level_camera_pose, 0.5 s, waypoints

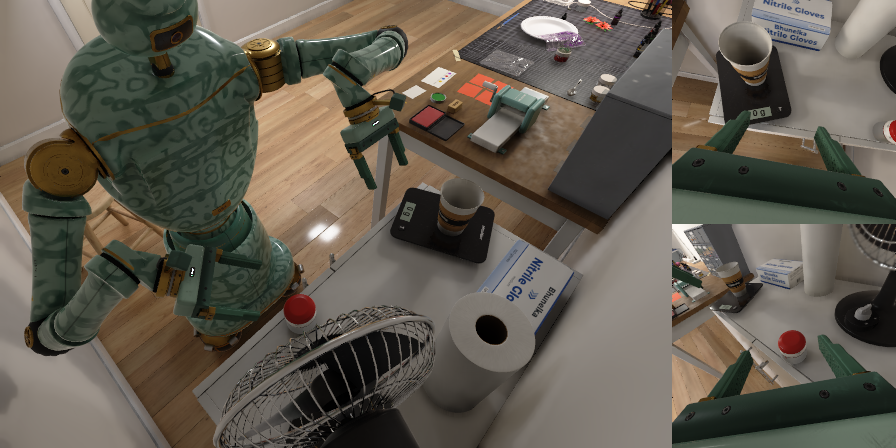R -157 581 315, 88 47 8, 10 0 -100, 91. L 97 547 570, 40 82 -40, -72 0 -70, 90. Camera 709, -1 79 62, 100 2 0
R461645329588547508510500400091 L524637393540582460428500430090

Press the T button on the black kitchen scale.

done
